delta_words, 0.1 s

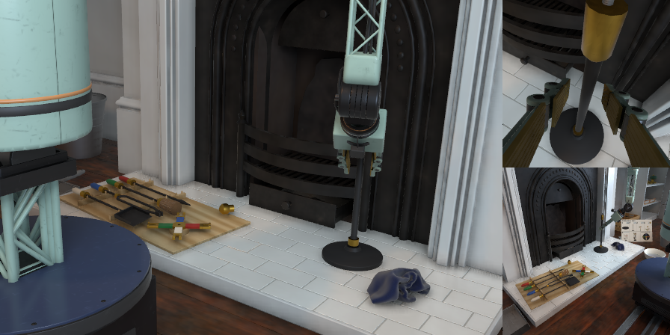R 307 474 1560, 18 67 72, 97 -1 -24, 56. Base. Camera 794, 1 30 95, 100 -3 0

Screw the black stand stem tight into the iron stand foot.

R up 25 away 1 tipnear 8 tipleft 2 open 3 B500500500
